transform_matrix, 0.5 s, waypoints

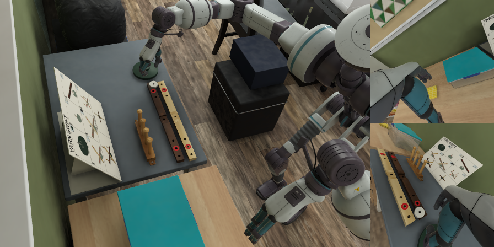R 593 -667 76, -1 -1 -100, 95 32 -1, 32, tips 24 22 136, 24 95 138, 9 54 93. L 765 235 345, 0 0 -100, -100 0 0, 119, tips 22 14 152, 30 -130 154, 6 -130 154. Base. Camera 1218 364 1210, -40 -47 -78, -82 57 8
right matrix: -0.317 0.948 -0.013 0.593 0.948 0.317 -0.009 -0.667 -0.005 -0.015 -1.000 0.076; gripper: 0.032; thumb: 0.024 0.022 0.136; index: 0.024 0.095 0.138; middle: 0.009 0.054 0.093
left matrix: 0.000 -1.000 -0.004 0.765 -1.000 0.000 -0.001 0.235 0.001 0.004 -1.000 0.345; gripper: 0.119; thumb: 0.022 0.014 0.152; index: 0.030 -0.130 0.154; middle: 0.006 -0.130 0.154
base: 0.000 0.000 0.000

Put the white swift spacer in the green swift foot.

right matrix: -0.569 0.822 -0.011 0.600 0.822 0.569 -0.005 -0.633 0.002 -0.012 -1.000 0.059; thumb: 0.023 0.022 0.136
left matrix: 0.000 -1.000 -0.004 0.765 -1.000 0.000 -0.002 0.235 0.002 0.004 -1.000 0.345
